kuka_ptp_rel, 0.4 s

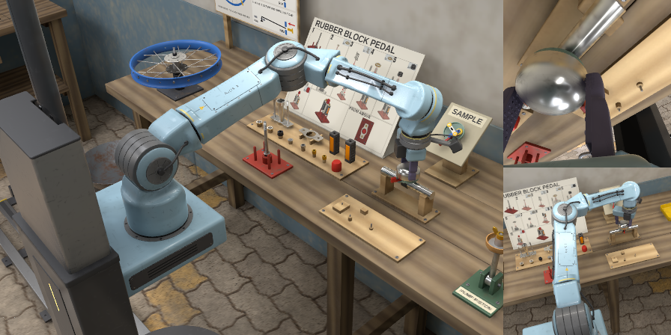R joints 2 73 -79 78 40 100 108, 555 -361 913, 0 0 -100, -60 -80 0, 57. Torso joints 506. Camera -431 -1065 1768, 49 66 -57, 77 -63 -7

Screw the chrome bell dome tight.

PTP_REL {A1 -3.71, A2 5.83, A3 -9.82, A4 5.24, A5 3.10, A6 9.60, A7 34.24}
GRIP(48.5)
